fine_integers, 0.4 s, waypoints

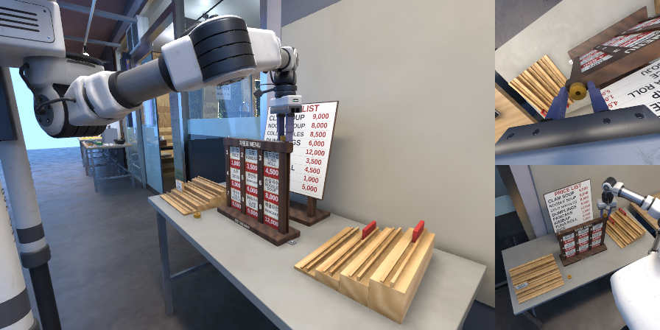R 761 -121 341, 1 0 -100, 26 97 0, 38. Base. Camera 229 -631 391, 59 79 -18, 80 -60 -1
76093,-12058,34108,4100,31029,6,3786,0,0,0

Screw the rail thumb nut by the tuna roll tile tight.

76023,-12020,34086,4071,31034,7,180,7,3,0
